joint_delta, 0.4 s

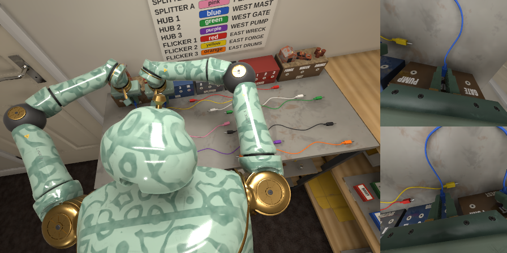R joints 128 7 -102 81 -110 96 -136, 602 10 54, 18 0 -98, 1 100 0, 11. L joints 132 29 -111 91 -105 90 -149, 629 148 54, 16 -1 -99, 1 100 0, 11. Torso joints 125. Base. Camera 68 -95 692, 51 2 -86, -13 -99 -9

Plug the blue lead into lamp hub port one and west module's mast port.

R500499500497501500498489 L498497500491500498494489 B500500500
